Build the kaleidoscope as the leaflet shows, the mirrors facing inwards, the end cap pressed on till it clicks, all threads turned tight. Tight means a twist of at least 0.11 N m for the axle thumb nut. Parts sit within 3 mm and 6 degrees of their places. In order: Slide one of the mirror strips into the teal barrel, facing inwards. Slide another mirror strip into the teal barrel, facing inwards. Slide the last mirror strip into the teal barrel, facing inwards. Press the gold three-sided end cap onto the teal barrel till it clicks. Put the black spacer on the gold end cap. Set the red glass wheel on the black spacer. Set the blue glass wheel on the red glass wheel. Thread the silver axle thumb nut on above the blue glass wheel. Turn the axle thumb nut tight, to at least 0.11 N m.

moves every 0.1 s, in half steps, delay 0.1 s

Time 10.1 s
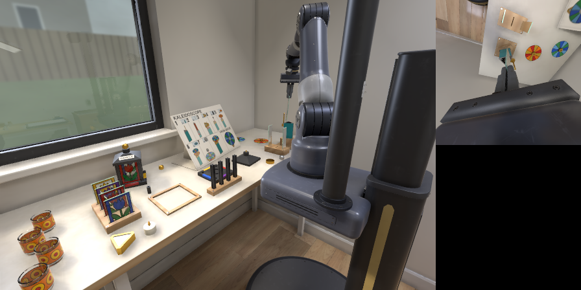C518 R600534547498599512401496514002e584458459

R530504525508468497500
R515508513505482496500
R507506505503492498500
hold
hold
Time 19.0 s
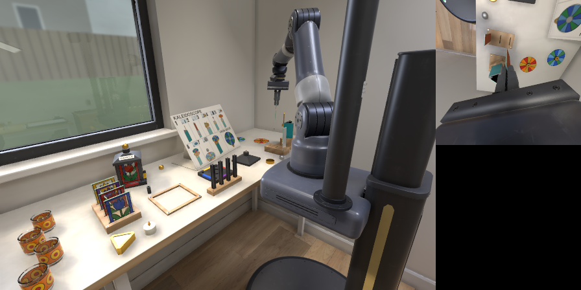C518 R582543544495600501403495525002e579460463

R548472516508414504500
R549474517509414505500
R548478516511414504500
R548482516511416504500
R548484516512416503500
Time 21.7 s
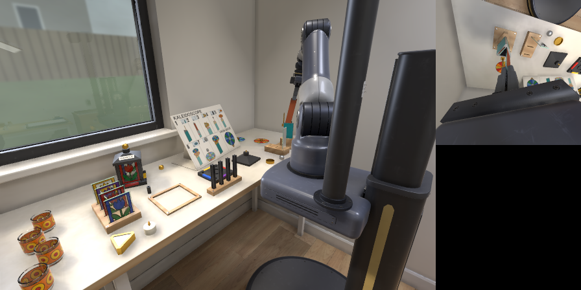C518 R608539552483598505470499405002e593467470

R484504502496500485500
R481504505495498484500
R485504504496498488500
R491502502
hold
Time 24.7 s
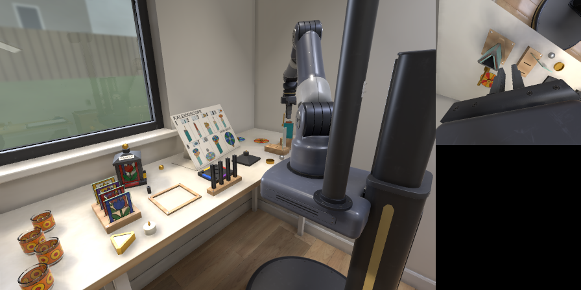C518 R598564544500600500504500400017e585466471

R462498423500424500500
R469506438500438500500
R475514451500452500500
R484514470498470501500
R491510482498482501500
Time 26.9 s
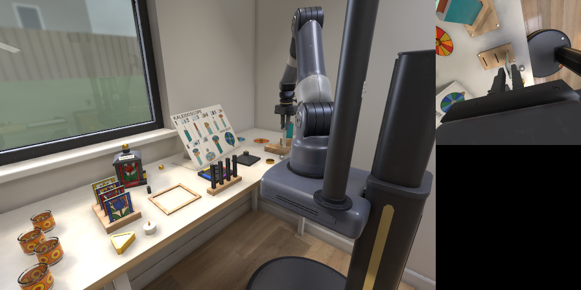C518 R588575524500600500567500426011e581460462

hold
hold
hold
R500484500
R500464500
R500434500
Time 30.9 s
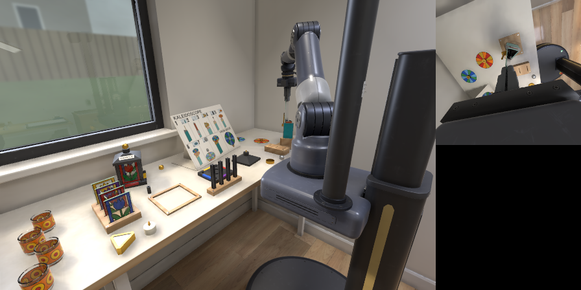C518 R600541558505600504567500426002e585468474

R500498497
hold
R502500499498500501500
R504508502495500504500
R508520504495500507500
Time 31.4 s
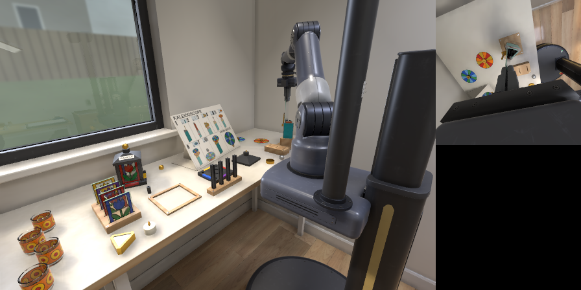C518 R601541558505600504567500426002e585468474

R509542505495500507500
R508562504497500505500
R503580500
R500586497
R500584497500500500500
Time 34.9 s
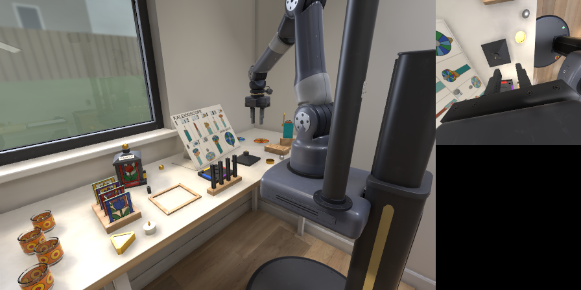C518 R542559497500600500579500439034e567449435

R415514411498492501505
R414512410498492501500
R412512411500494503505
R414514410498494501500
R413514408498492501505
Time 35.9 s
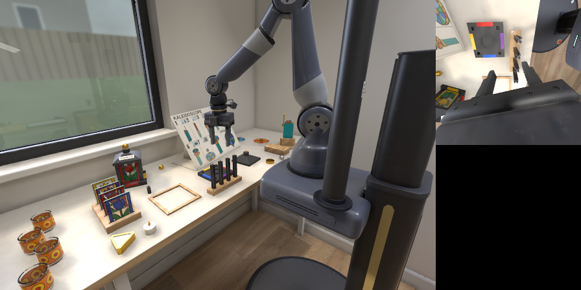C518 R496567447501600501586500450059e552450424

R413514408498492501505
R411514410498494501500
R411514410498494501505
R411514410498492501500
R411514410498492501504
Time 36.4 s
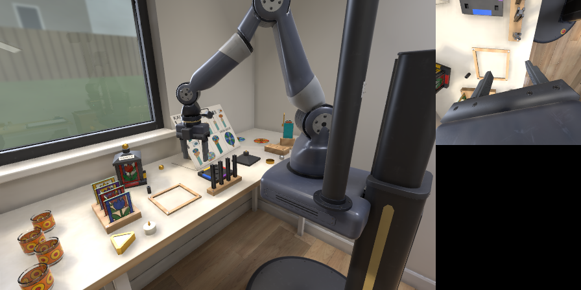C518 R472571423501600501590500456074e535456417

R410514408498492501500
R414514410498494501500
R414514410498494501500
R414514410498492501500
R415518411500492503500
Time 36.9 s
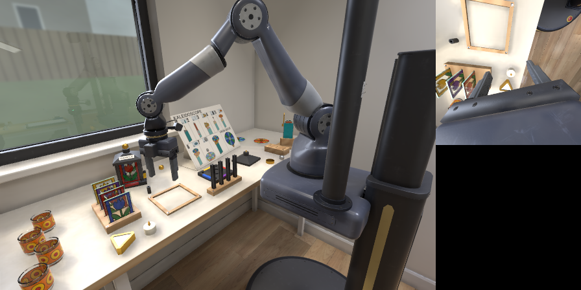C518 R448574398501600500592499462078e517468406

R417526410500494503500
R424542420498494501500
R434560429498494501500
R455572452498496501500
R472576471
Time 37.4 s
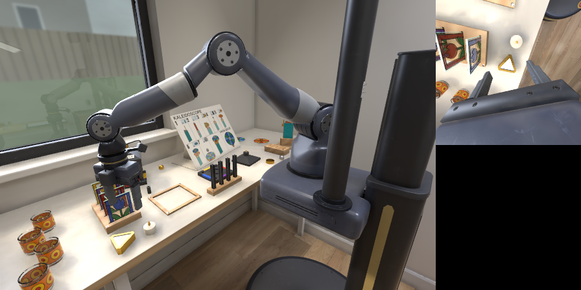C518 R427584375501600500595500468078e501490394

R489560489
R498536497
R498514501
R501504502
hold
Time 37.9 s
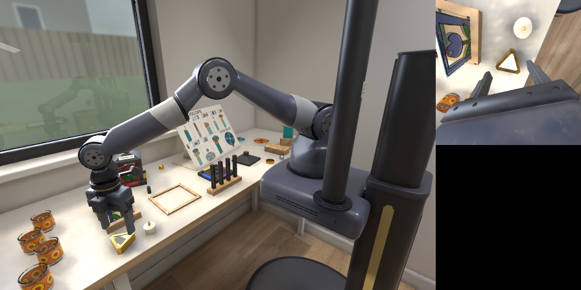C518 R422598371500600500595500469078e495501391

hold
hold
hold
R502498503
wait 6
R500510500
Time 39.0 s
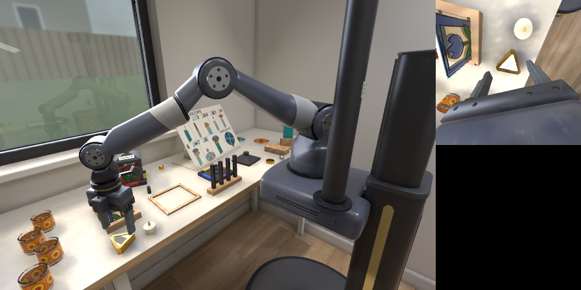C518 R423598371500600500595500469078e495501391

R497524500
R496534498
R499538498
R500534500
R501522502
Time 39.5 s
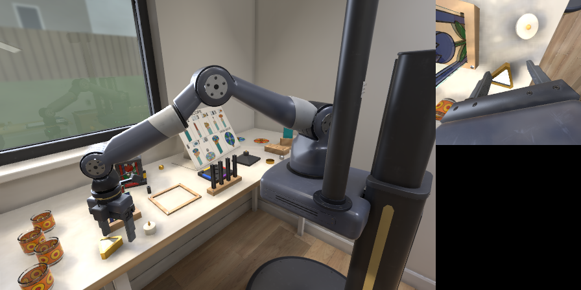C518 R422605371500600500595500469078e493506391

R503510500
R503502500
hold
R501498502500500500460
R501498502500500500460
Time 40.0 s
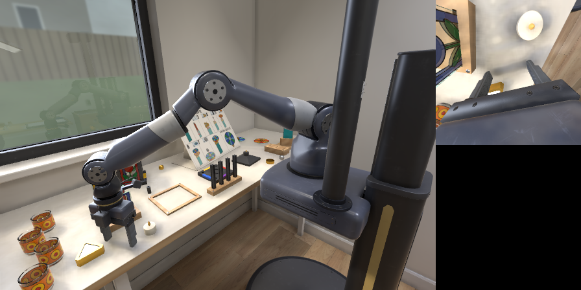C518 R422608371500600500595500469078e493508391

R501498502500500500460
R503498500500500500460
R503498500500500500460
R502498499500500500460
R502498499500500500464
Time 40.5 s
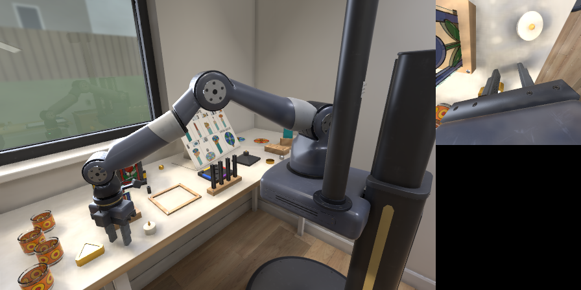C518 R422608371500600500595500469036e493508391

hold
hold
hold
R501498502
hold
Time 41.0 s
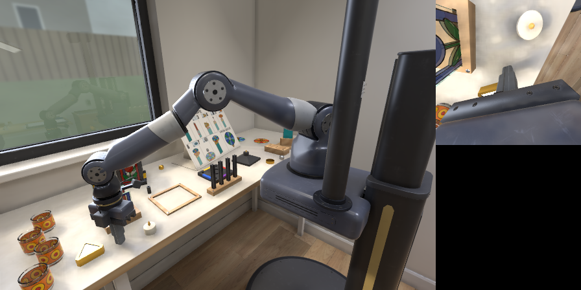C518 R422608371501600500595499469000e493508391

hold
hold
R503482500
R501460502501504502540
R500436500501520502540
R497428500500536500540
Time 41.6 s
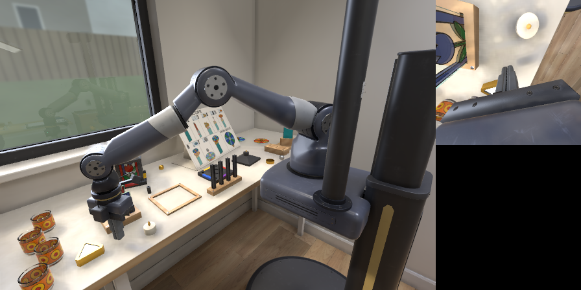C518 R421603371500600500594500466005e493506391

R494456499500550500540
R494494499500556500540
R497514500500542500540
R497510500498526501540
R501504502498512501533
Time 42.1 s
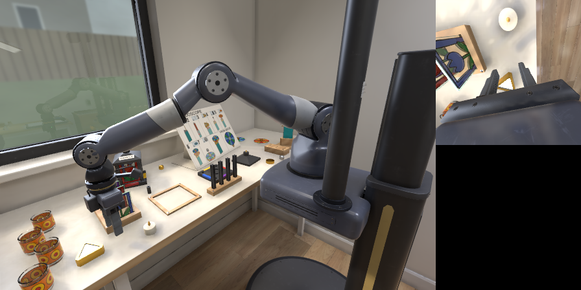C518 R420597371500600500573500431050e494503391

R503502500500504500500
hold
hold
B500501500
B503509500
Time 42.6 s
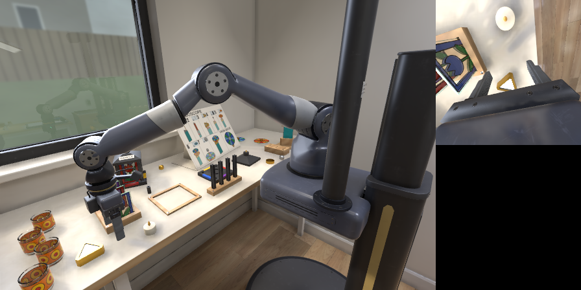C518 R420598371500600500570500429078e494504391

R501498502 B507523500
B510535500
B511538500
B509529500
B505514500
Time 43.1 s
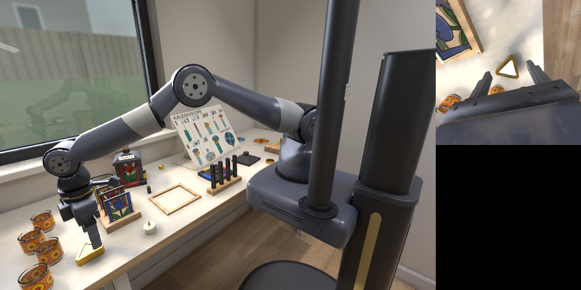C518 R406598364500600500570500429078e482504385

hold
hold
hold
hold
hold
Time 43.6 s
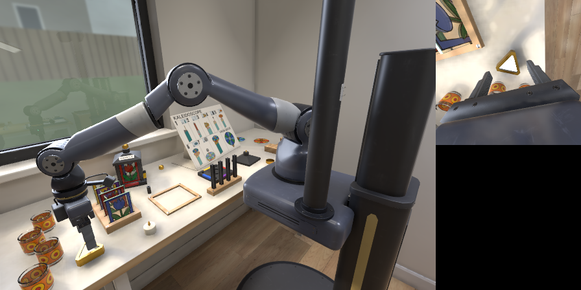C518 R405597364500600500570500429078e479504384

hold
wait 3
R498510501
R494524502500502500500
R494538502
R496540501
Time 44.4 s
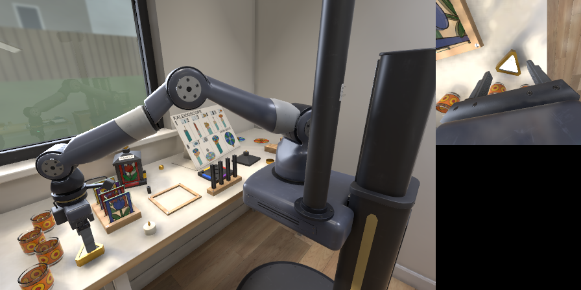C518 R404600364500600500570500428078e478506384

R500534500
R503524500
R503512500
hold
hold
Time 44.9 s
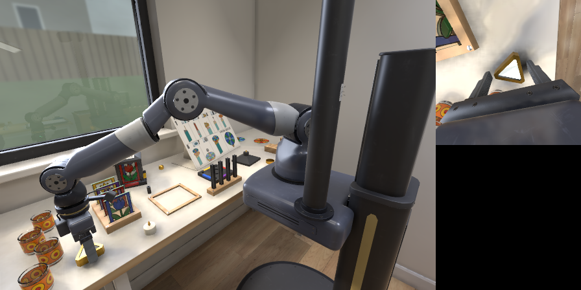C518 R403608364500600500570500428078e476512383

R501498502500500500460
R501498502500502500460
R503498500498502501460
R503498500498500501460
R501498502500500500460
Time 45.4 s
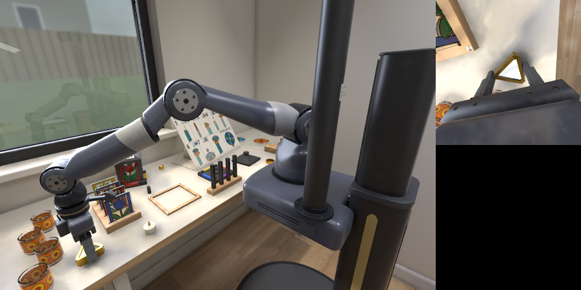C518 R403608364500600500569500428058e476512383

R500498500500500500490
R502498499500500500490
R503498500500500500490
hold
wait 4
R503480500
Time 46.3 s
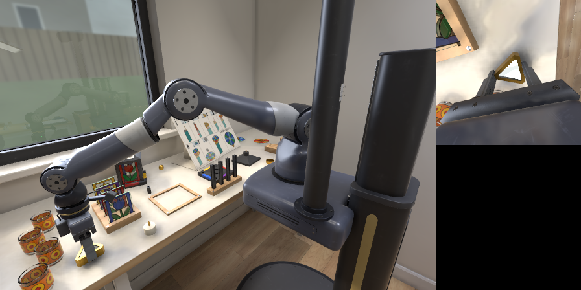C518 R403608364500600500569500428057e476512383

R503456500
R504422502
R509396508
R523382523500502500500
R541388539500506500500
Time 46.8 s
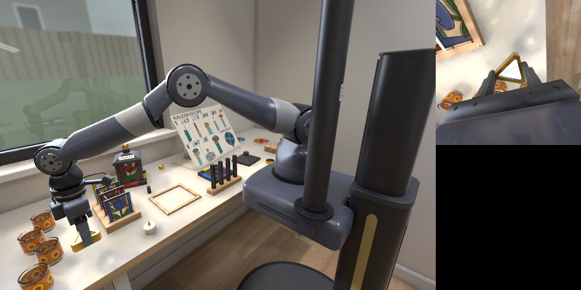C518 R404593364500600500569500428057e479502385

R561408559500510500500
R576432575502512499500
R587458584502514499500
R592474588499514498500
R594482591499514498500
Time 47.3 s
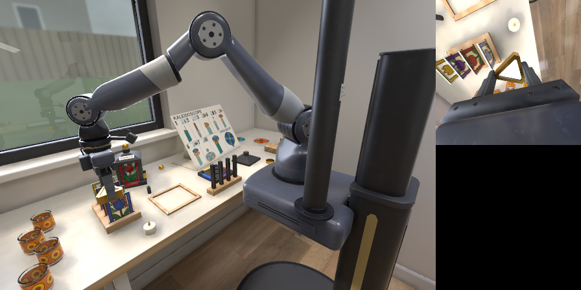C518 R420572381499600500562501422057e495475394

R594486591502514499500
R594488591502514499500
R596486593500514500500
R594486594500516500500
R592486591502514499500
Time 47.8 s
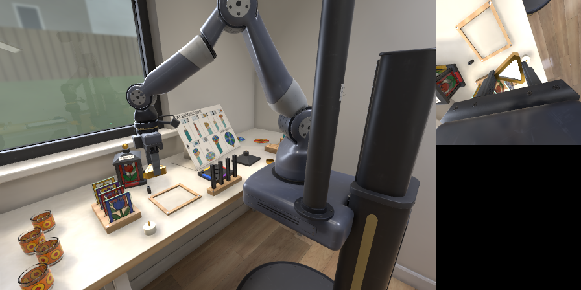C518 R446568405499600499551500414057e514459406

R593486592502514499500
R594486591502514499500
R593486592502514499500
R593486592502514499500
R594488594500516500500
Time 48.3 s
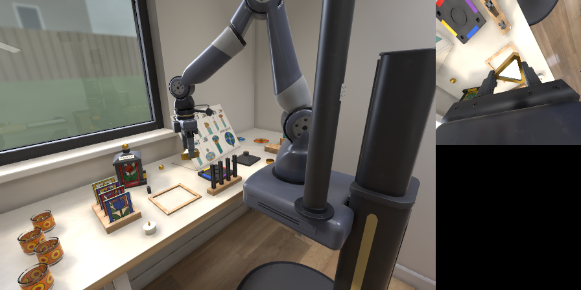C518 R471565429500600500539500408057e533451414

R593488592500514500500
R593486592502514499500
R594486594502514499500
R591486594502514499500
R593488595502514499500
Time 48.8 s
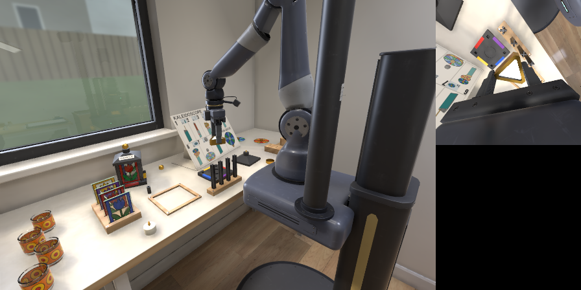C518 R497562453499600499526500403057e548448416

R594488594502514499500
R593486592500514497500
R593486595500514497500
R594488597502514499500
R597488597503516498500
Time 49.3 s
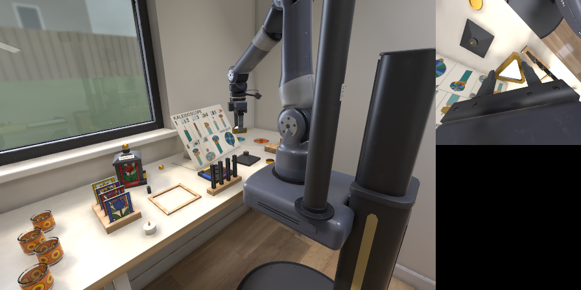C518 R522559478499600499513499401057e553447420

R594488594502514499500
R591488594502514499500
R593488595500514497500
R594488594500514497500
R595488596502514499500
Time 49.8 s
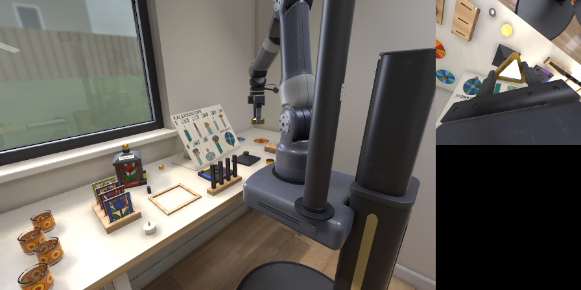C518 R547555502499600500499500400057e557450433

R594488594502514499500
R594488594502514499500
R594488594502516499500
R592488591500516500500
R593490592500514500500
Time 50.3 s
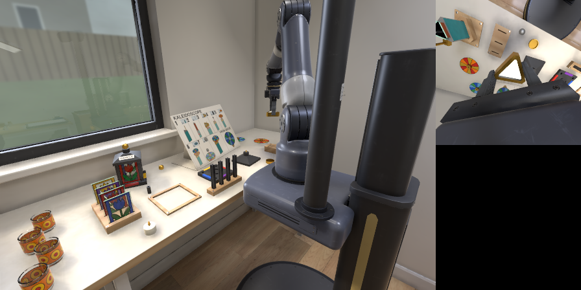C518 R573552527500600500485500401057e565458451

R590494589502514499500
R589508588502514499500
R587526584502512499500
R564550562502510499500
R540564538502506499500
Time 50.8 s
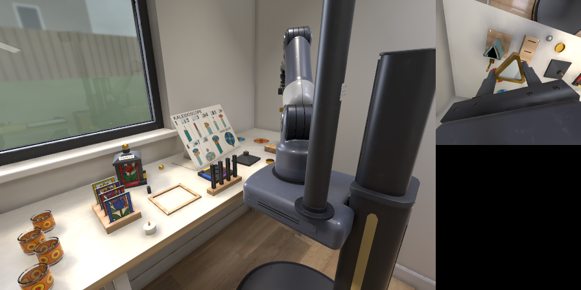C518 R598553551499600499473499404057e577475472

R518554516
R507534505502502499500
R500516500
R499504498500500500500
R498498497
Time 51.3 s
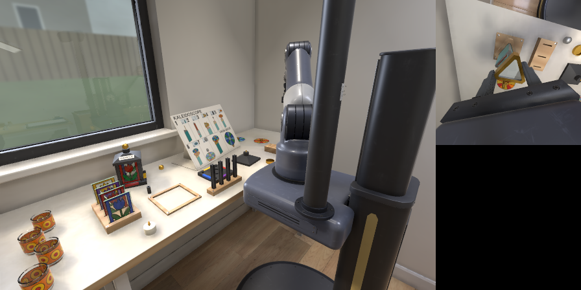C518 R604566557500600500469500405057e581484479

hold
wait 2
R498498497
R496498495
hold
hold
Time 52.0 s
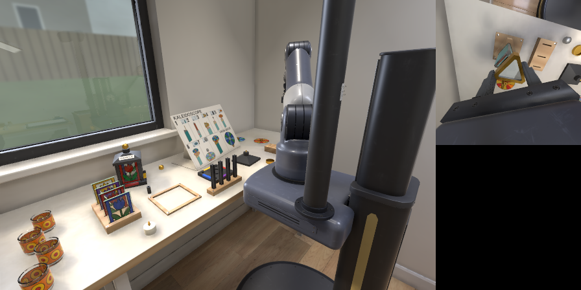C518 R603566556500600500470500405057e580484478

hold
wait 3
R508506507
R514516514
R511526511
R505528503
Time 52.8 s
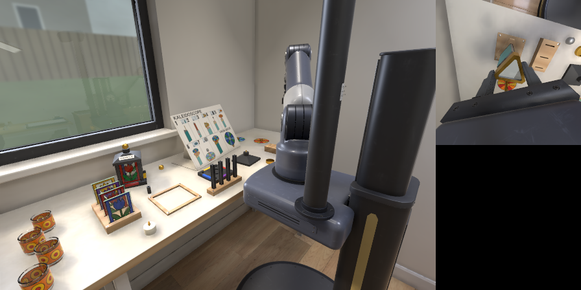C518 R605568558500600500470500405057e581487480

R502520499
R499514498
R499506498
hold
hold
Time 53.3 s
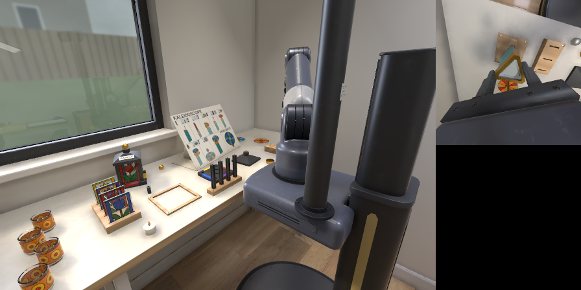C518 R605573559500600500470500405057e582489482

R500504497
R500510497
R500514497
R500518497
R499520498
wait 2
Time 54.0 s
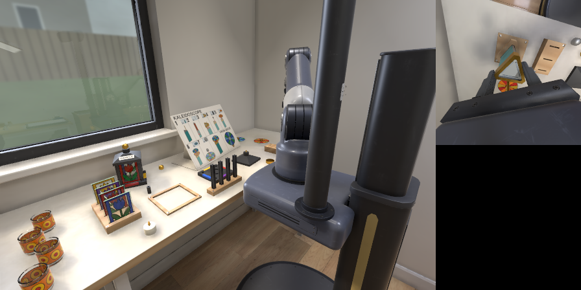C518 R605573559500600500470500405057e582490482

R499508498
R499500498
R500498497
R500498497500500500513
hold
hold
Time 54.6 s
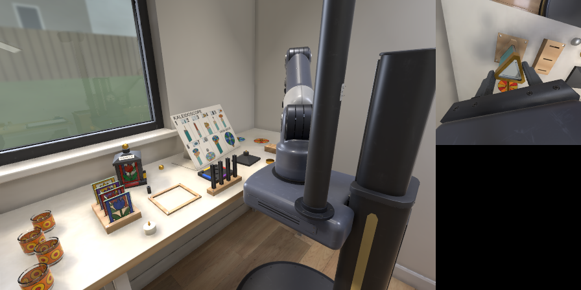C518 R605573559500600500470500405064e582489482

hold
R499498498
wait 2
R499482498
R499460498
R498428497
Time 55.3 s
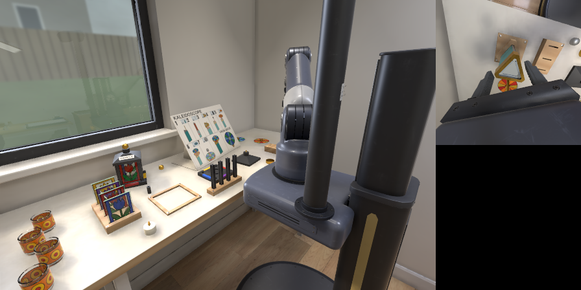C518 R605570559500600500470500405070e582489481

R487408490
R457416471500504500500
R425446450500506500500
R405478434500508500500
R399500429500508500496
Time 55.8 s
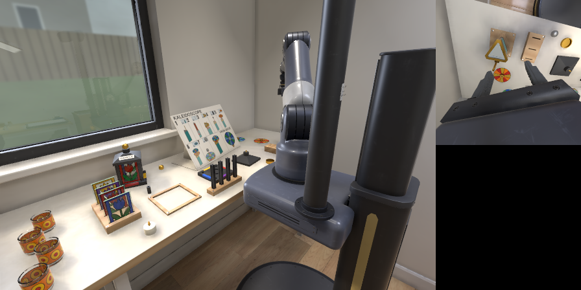C518 R594553551500600500467500406070e576476473

R397512431500508500500
R396516429498508501497
R400518431498508501500
R400518431498508501497
R397518431500508500500
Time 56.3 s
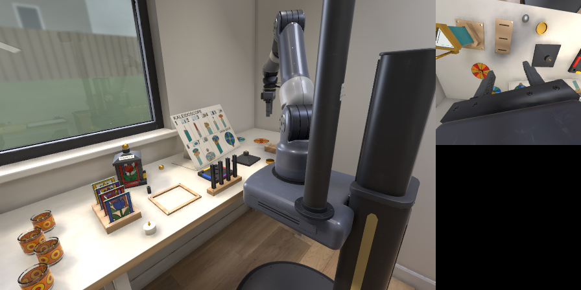C518 R566557533500600500459500409060e563462458

R398518432500508500497
R400518431498508501500
R399518429498510501497
R398516432500510503500
R398518432500508503497
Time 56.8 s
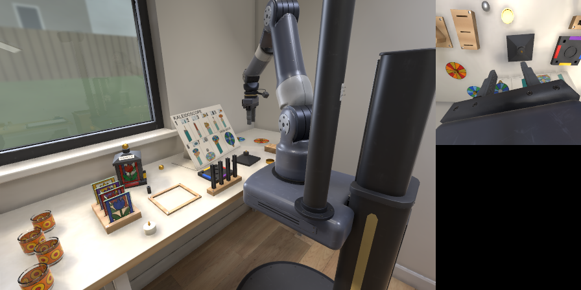C518 R538562514501600500451500413054e553456447

R401518433500508500500
R397518431500508500497
R398518432498508501500
R398518432500508503500
R398518432500508503500
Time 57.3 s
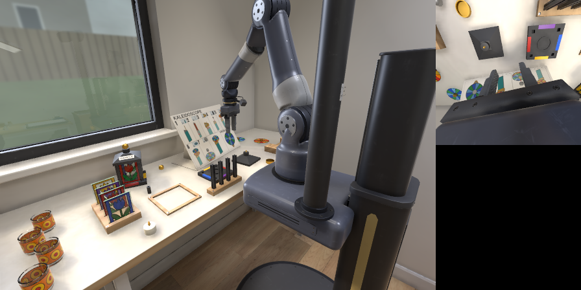C518 R510567496501600500445500417048e542454440

R398518432498508501495
R397520431498508501500
R398520432498508501497
R398518432500508503500
R397518433500508503497
